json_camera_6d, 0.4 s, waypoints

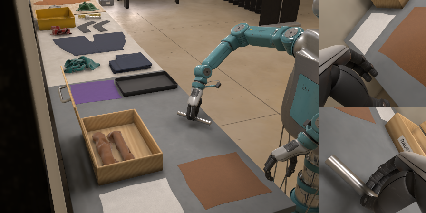R 166 50 1660, 0 87 49, -53 42 -74, 14, tips 16 34 123, 21 62 125, 4 62 125. L 395 224 1132, 0 87 49, 99 -7 12, 48, tips 15 -16 125, 21 -78 125, 4 -79 126. Base. Camera 1736, 0 -87 -48
{"right": {"position": [0.166, 0.050, 1.660], "rotation": [0.850, 0.257, -0.459, -0.526, 0.415, -0.742], "gripper": 0.014, "thumb": [0.016, 0.034, 0.123], "index": [0.021, 0.062, 0.125], "middle": [0.004, 0.062, 0.125]}, "left": {"position": [0.395, 0.224, 1.132], "rotation": [-0.137, -0.480, 0.866, 0.991, -0.069, 0.119], "gripper": 0.048, "thumb": [0.015, -0.016, 0.125], "index": [0.021, -0.078, 0.125], "middle": [0.004, -0.079, 0.126]}, "base": [0.000, 0.000, 0.000]}

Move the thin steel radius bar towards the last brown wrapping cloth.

{"right": {"position": [0.199, 0.121, 1.529], "rotation": [0.694, 0.348, -0.630, -0.720, 0.336, -0.607], "gripper": 0.000, "thumb": [0.019, 0.062, 0.110], "index": [0.020, 0.043, 0.117], "middle": [0.005, 0.051, 0.120]}, "left": {"position": [0.395, 0.224, 1.132], "rotation": [-0.137, -0.480, 0.866, 0.991, -0.068, 0.119], "gripper": 0.048, "thumb": [0.015, -0.016, 0.125], "index": [0.021, -0.078, 0.125], "middle": [0.004, -0.079, 0.126]}, "base": [0.000, 0.000, 0.000]}
